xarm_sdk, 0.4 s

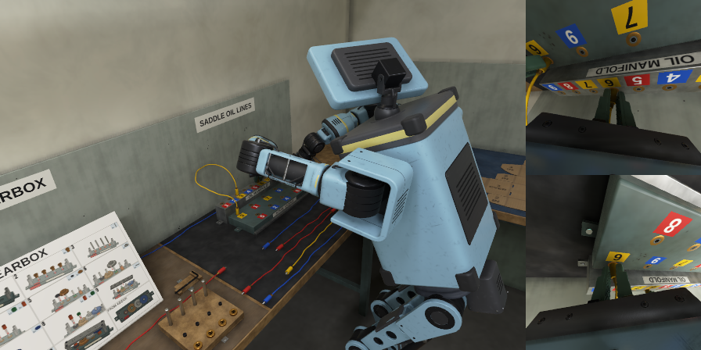R 593 -167 58, 52 29 -81, -49 87 -1, 11. L 658 -41 91, 50 -30 -81, 50 87 0, 12. Base. Camera -248 944 760, 60 -67 -44, -77 -63 -8
right.set_servo_cartesian([592.7, -167.4, 58.3, -179.5, 36.2, -150.0])
right.set_gripper_position(89)
left.set_servo_cartesian([658.5, -41.2, 91.3, -179.7, 35.8, 150.1])
left.set_gripper_position(90)
base.move(0.0, 0.0, 0.0)

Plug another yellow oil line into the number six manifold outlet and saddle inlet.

right.set_servo_cartesian([592.0, -168.0, 52.9, -180.0, 35.3, -150.2])
right.set_gripper_position(2)
left.set_servo_cartesian([658.1, -40.3, 84.6, -179.4, 34.4, 150.2])
left.set_gripper_position(0)
base.move(-0.1, 0.1, 0.0)
